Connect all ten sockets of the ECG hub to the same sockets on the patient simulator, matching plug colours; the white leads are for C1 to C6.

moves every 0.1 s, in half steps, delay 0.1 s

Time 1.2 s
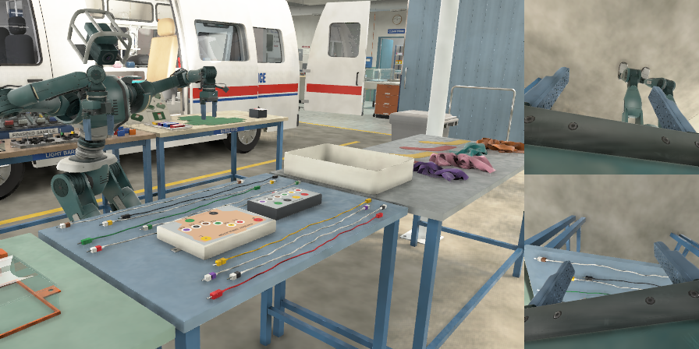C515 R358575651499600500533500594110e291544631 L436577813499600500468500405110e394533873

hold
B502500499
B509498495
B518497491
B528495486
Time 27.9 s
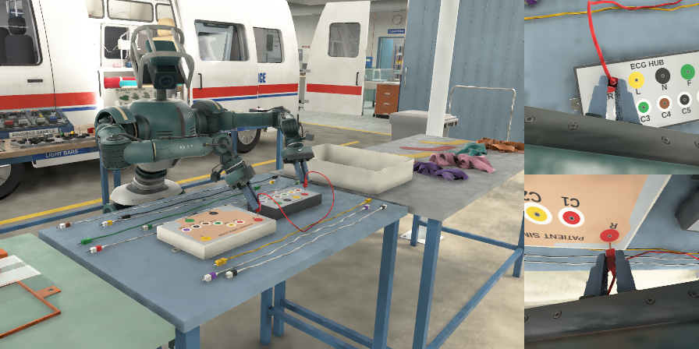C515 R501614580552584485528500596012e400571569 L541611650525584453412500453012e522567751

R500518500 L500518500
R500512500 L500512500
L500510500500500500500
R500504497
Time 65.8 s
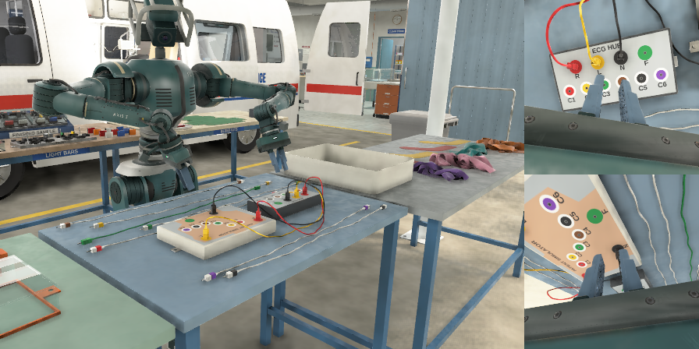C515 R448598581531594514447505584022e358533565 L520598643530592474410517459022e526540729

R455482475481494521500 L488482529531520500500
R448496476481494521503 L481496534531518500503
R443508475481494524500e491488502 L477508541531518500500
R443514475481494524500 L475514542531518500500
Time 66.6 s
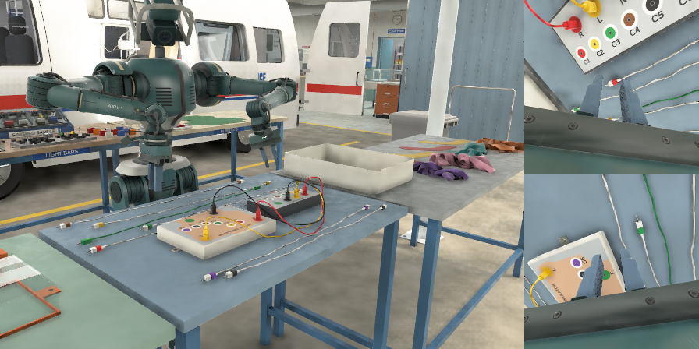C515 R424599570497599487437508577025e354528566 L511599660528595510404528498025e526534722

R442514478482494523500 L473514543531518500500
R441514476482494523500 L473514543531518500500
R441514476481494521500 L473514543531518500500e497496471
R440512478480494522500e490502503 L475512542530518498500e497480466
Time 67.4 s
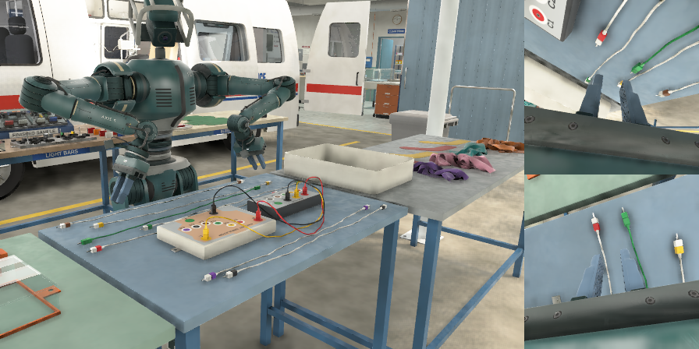C515 R399606561468585459428506569025e349531568 L500606678538582543410521539025e524532709

R465542493480494522500 L478542529531518500500e483534452
R468544493481494521500 L478546526531518500500e478520440
R468544496481494521500 L479544525528518500500e473522439
R471540496483494520500 L480538522528518500500e473530449
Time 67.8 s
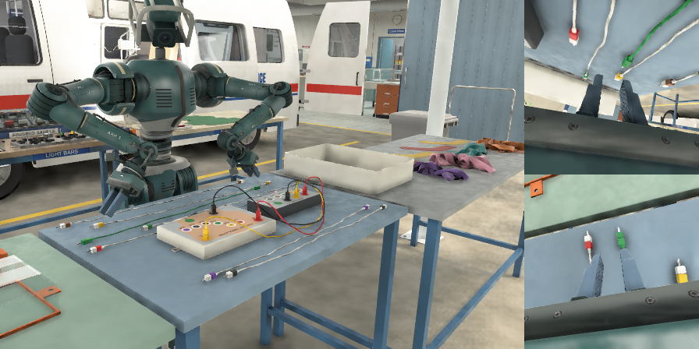C515 R391615559457572445424503565025e355535566 L495615685545570556417510555025e520537697

R477532498486496517500 L483532520523516499500
R485524497492496512500 L489524515516510500500
R492514499495498507500 L495514507508504501500
L497504503503502500500
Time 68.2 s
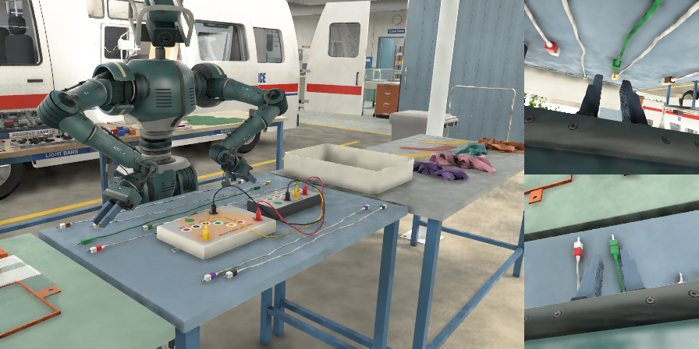C515 R386622559451561438421500562025e362540565 L492622689551561561423501564025e515543689

hold
L500500500
R500500500 L500500500500500500496
R496504495 L504504505
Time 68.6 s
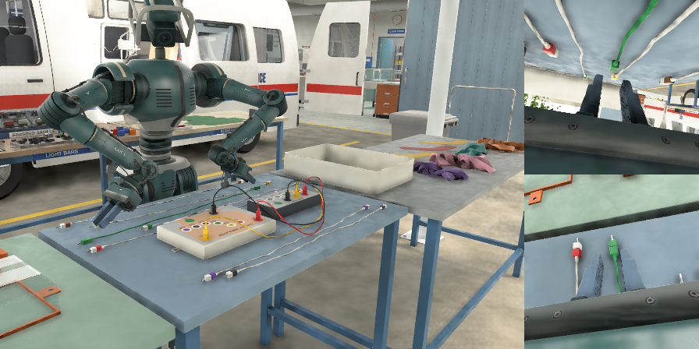C515 R386622559451560437422500562025e363541565 L492622689551560561423500564025e514544688

R491508489 L509510514500498500500
R486516483500502500500 L516516523500496500500
R481524477e478512505 L523522533500496500500
R479528475500502500500e480518507 L521528532
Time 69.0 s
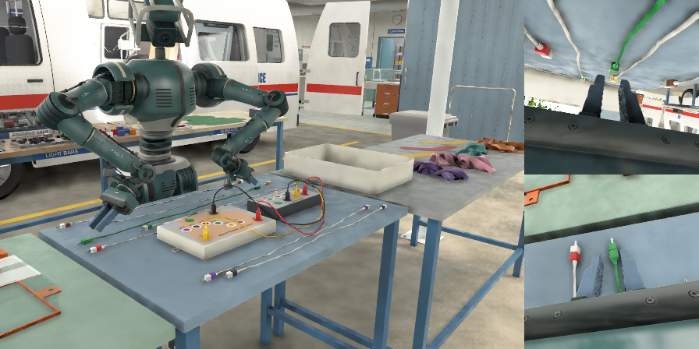C515 R384625556450560438422500563025e362541565 L495624693550560562422500563021e516545691

R483530480e484518506 L516530526501498502500
R490528485e491518505 L514528517
R494522490e493514504 L509522511
R496512495 L504512505
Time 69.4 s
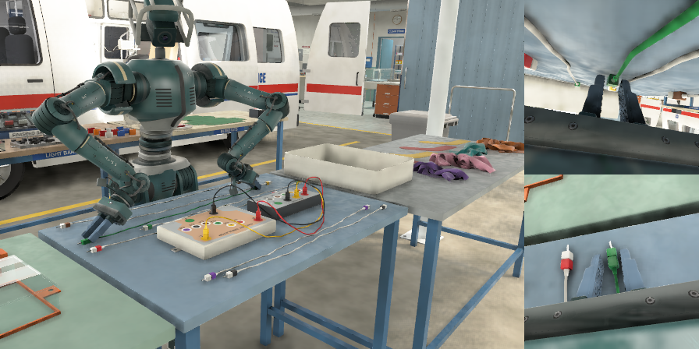C515 R380631552449560438423500563025e358545567 L498631698549560563421500562021e517547695

R497506497502500499475 L503508503498500501479
hold
hold
hold
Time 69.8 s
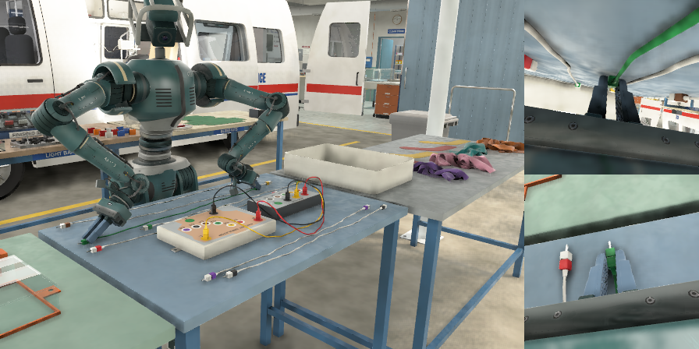C515 R380631552450561438423500563012e357546567 L498631698550560563421500562012e517548695

hold
hold
R501492502503500497500 L498494501496496501500
R504476505506502495500 L496478498492494499500
R511448509509504489500 L496450493486490499500
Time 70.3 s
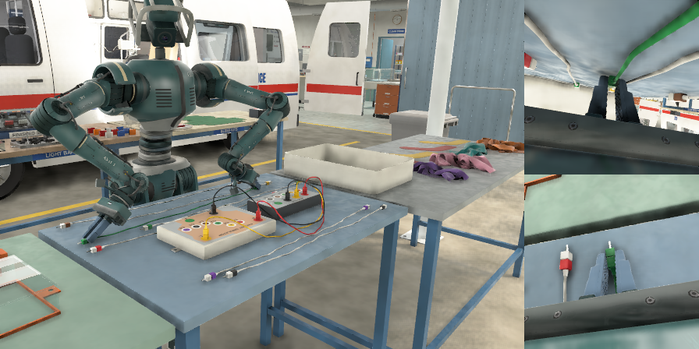C515 R380630552450562439423500563012e356546567 L498630698548562562420501561012e518547696

R516430516511504485500 L498428486480486498500
R523428515513504484500 L515422474476484499500
R529434512514504483500 L534426466476482499500
R536442509516504482500 L552430456475482498500
